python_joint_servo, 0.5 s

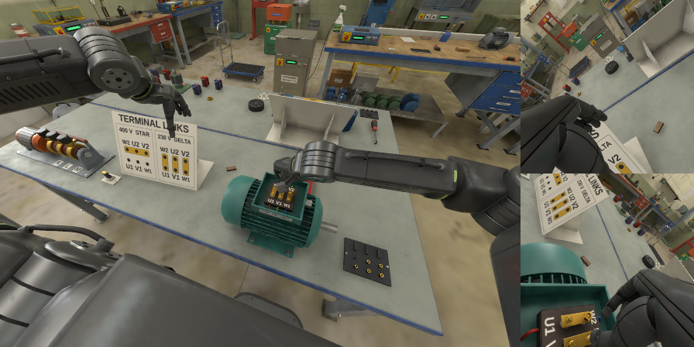R joints 89 22 -96 114 55 -61 57, 445 73 259, 0 0 -100, 71 70 1, 8, tips 12 24 104, 13 54 105, 6 36 62, -8 34 55, -18 33 49. L joints 8 109 4 125 83 -64 53, 443 371 403, 0 0 -100, -98 -21 0, 81, tips 13 10 103, 18 -89 104, 3 -90 105, -11 -90 102, -24 -88 86. Torso joints 813. Base. Camera 127 29 679, 61 21 -77, 33 -94 0
right.servo_j([1.548, 0.383, -1.670, 1.995, 0.966, -1.073, 1.001])
right.gripper.move(0.008)
right.move_thumb(0.012, 0.024, 0.104)
right.move_index(0.013, 0.054, 0.105)
right.move_middle(0.006, 0.036, 0.062)
right.move_ring(-0.008, 0.034, 0.055)
right.move_little(-0.018, 0.033, 0.049)
left.servo_j([0.133, 1.904, 0.065, 2.175, 1.456, -1.115, 0.923])
left.gripper.move(0.081)
left.move_thumb(0.013, 0.010, 0.103)
left.move_index(0.018, -0.089, 0.104)
left.move_middle(0.003, -0.090, 0.105)
left.move_ring(-0.011, -0.090, 0.102)
left.move_little(-0.024, -0.088, 0.086)
torso.move(0.813)
base.move(0.000, 0.000, 0.000)

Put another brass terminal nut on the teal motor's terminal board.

right.servo_j([1.580, 0.800, -1.689, 2.275, 0.997, -1.044, 0.920])
right.move_index(0.012, 0.054, 0.105)
right.move_little(-0.018, 0.033, 0.050)
left.servo_j([0.135, 1.903, 0.065, 2.173, 1.458, -1.116, 0.919])
torso.move(0.812)
